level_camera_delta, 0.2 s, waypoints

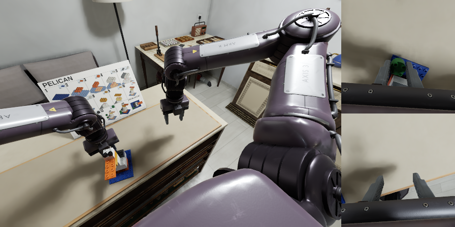R 16 450 379, 0 100 0, 95 0 32, 59. L -267 528 253, 0 100 0, 81 0 58, 30. Base. Camera 580, 0 73 68, 100 0 0

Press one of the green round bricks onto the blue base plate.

R500500500 L498501499500500500470 B500500500
